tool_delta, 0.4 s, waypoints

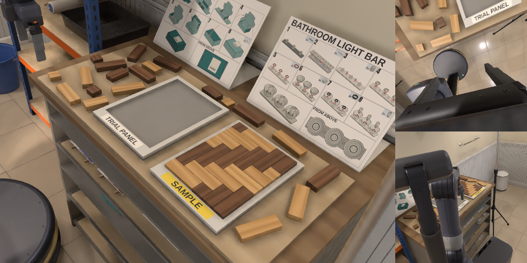R -377 492 870, 0 100 0, 61 0 -79, 110. Base. Camera 741, 5 65 76, 100 -8 0

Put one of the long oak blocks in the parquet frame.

R500495499500500500500 B502480504
